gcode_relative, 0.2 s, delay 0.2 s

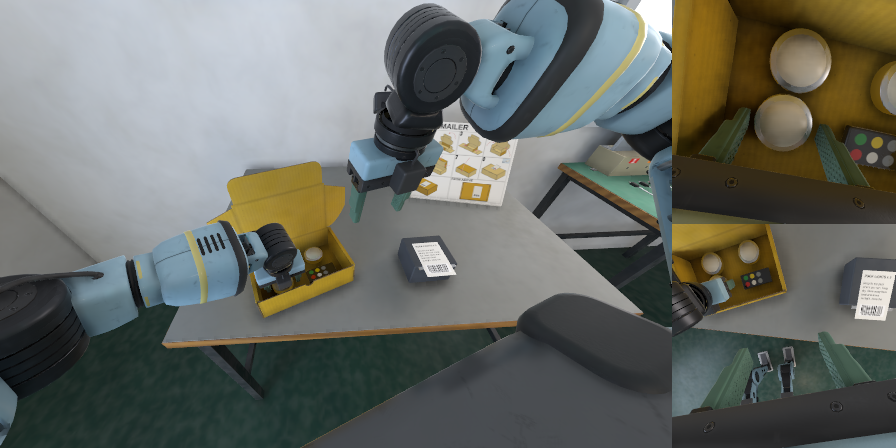R 423 -205 323, 20 0 -98, 1 -100 0, 70. L 553 -28 24, 26 1 -96, 4 -100 0, 70. Base. Head -22 42. Camera 175 -31 554, 69 -28 -67, -38 -93 0

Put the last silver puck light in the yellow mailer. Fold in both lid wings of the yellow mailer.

T1 G91 G1 X35.6 Y-6.0 Z-0.1 A0.5 B-0.2 C7.5 S67.3
T2 G91 G1 X-0.1 Y-0.1 Z21.0
